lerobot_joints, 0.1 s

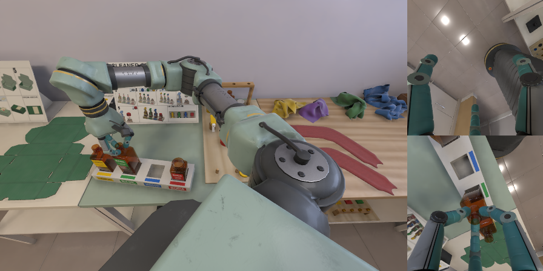R joints 85 34 -77 102 -137 126 137, 495 -151 176, 0 0 -100, 39 92 0, 18, tips 0 -18 146, 15 8 147, -14 8 146. L joints 127 86 -100 124 -128 142 -74, 304 430 276, 0 0 -100, 50 -87 0, 142, tips 0 82 147, 71 -41 147, -71 -41 147. Torso joints 356. Base. Head -52 47. Camera 74 -61 590, 41 -54 -74, -79 -61 0
{"right_j1.pos": 85.2, "right_j2.pos": 33.6, "right_j3.pos": -76.5, "right_j4.pos": 102.3, "right_j5.pos": -136.6, "right_j6.pos": 126.3, "right_j7.pos": 136.5, "right_grip.pos": 13, "right_thumb_x.pos": 0.0, "right_thumb_y.pos": -18.0, "right_thumb_z.pos": 146.2, "right_index_x.pos": 15.1, "right_index_y.pos": 8.2, "right_index_z.pos": 146.7, "right_middle_x.pos": -14.1, "right_middle_y.pos": 8.3, "right_middle_z.pos": 145.9, "left_j1.pos": 127.0, "left_j2.pos": 85.9, "left_j3.pos": -100.4, "left_j4.pos": 124.4, "left_j5.pos": -127.8, "left_j6.pos": 142.4, "left_j7.pos": -74.2, "left_grip.pos": 100, "left_thumb_x.pos": 0.0, "left_thumb_y.pos": 82.0, "left_thumb_z.pos": 146.6, "left_index_x.pos": 71.1, "left_index_y.pos": -41.0, "left_index_z.pos": 146.5, "left_middle_x.pos": -71.1, "left_middle_y.pos": -41.0, "left_middle_z.pos": 146.5, "t1.pos": 356.2, "forward.pos": 0.0, "left.pos": 0.0, "turn_left.pos": 0.0, "pan.pos": -52.1, "tilt.pos": 47.3}

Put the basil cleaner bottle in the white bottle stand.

{"right_j1.pos": 84.3, "right_j2.pos": 33.7, "right_j3.pos": -76.6, "right_j4.pos": 102.5, "right_j5.pos": -137.0, "right_j6.pos": 125.6, "right_j7.pos": 136.9, "right_grip.pos": 2, "right_thumb_x.pos": 0.0, "right_thumb_y.pos": -2.3, "right_thumb_z.pos": 138.4, "right_index_x.pos": -4.2, "right_index_y.pos": -5.3, "right_index_z.pos": 134.7, "right_middle_x.pos": 4.2, "right_middle_y.pos": -2.0, "right_middle_z.pos": 134.3, "left_j1.pos": 127.0, "left_j2.pos": 85.9, "left_j3.pos": -100.4, "left_j4.pos": 124.4, "left_j5.pos": -127.8, "left_j6.pos": 142.4, "left_j7.pos": -74.2, "left_grip.pos": 100, "left_thumb_x.pos": 0.0, "left_thumb_y.pos": 82.0, "left_thumb_z.pos": 146.6, "left_index_x.pos": 71.1, "left_index_y.pos": -41.0, "left_index_z.pos": 146.5, "left_middle_x.pos": -71.1, "left_middle_y.pos": -41.0, "left_middle_z.pos": 146.5, "t1.pos": 356.3, "forward.pos": 0.1, "left.pos": 0.0, "turn_left.pos": 0.0, "pan.pos": -51.9, "tilt.pos": 47.3}
